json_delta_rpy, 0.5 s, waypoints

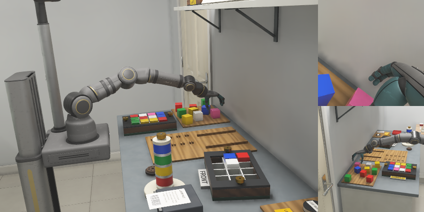R 743 178 984, 24 24 -94, 97 0 24, 63, tips 13 2 104, 18 77 106, 4 77 105. Base. Camera 221 -1433 1493, 13 95 -28, 99 -16 -7

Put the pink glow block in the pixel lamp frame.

{"arm": {"position": {"x": 1.9, "y": -2.2, "z": -26.7}, "rotation": {"roll": -0.1, "pitch": 0.0, "yaw": 1.0}, "grip": 0.62, "thumb": {"thumb_x": -0.7, "thumb_y": 7.9, "thumb_z": 0.0}, "index": {"index_x": 0.0, "index_y": -4.6, "index_z": 0.0}, "middle": {"middle_x": 0.0, "middle_y": -8.1, "middle_z": 0.0}}, "base": {"forward": 0.0, "left": 0.1, "turn_left": 0.0}}
